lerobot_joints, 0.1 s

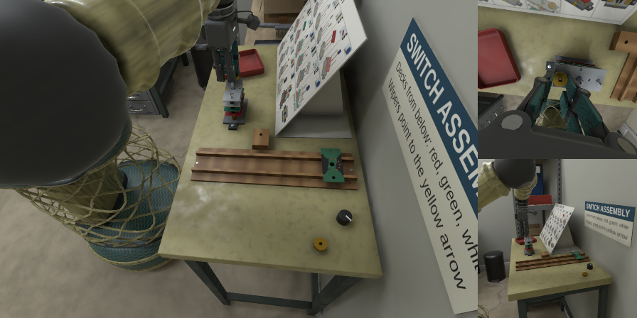R joints 120 27 77 121 -66 -78 -80, 536 44 108, -1 0 -100, -21 -98 0, 24. Torso joints 427. Camera 643 -550 521, -11 59 -80, 99 7 -8
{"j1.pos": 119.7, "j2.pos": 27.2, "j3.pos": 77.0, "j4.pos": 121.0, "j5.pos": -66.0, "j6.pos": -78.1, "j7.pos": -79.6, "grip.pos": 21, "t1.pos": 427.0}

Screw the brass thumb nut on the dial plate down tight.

{"j1.pos": 122.7, "j2.pos": 25.4, "j3.pos": 73.7, "j4.pos": 120.0, "j5.pos": -64.0, "j6.pos": -75.4, "j7.pos": -54.5, "grip.pos": 12, "t1.pos": 426.9}
